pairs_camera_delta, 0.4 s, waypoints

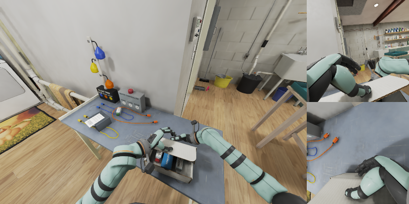R 112 219 604, -98 19 11, 17 34 92, 44, tips 12 11 105, 17 67 105, 3 67 105. L 79 168 435, 79 42 45, -27 89 -36, 44, tips 14 -12 105, 18 -68 106, 3 -68 105. Base. Camera 645, -1 -78 -62

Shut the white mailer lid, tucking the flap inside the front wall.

R: position x=+0 y=+0 z=+0 rotation rx=+0.1 ry=+0.0 rz=+0.0 grip=+1 thumb thumb_x=+0 thumb_y=+0 thumb_z=+0 index index_x=+0 index_y=+0 index_z=+0 middle middle_x=+0 middle_y=-1 middle_z=+0 | L: position x=+2 y=+29 z=+30 rotation rx=+2.0 ry=-2.3 rz=+1.4 grip=+1 thumb thumb_x=-2 thumb_y=+1 thumb_z=+0 index index_x=+0 index_y=+0 index_z=+0 middle middle_x=+0 middle_y=-1 middle_z=+0
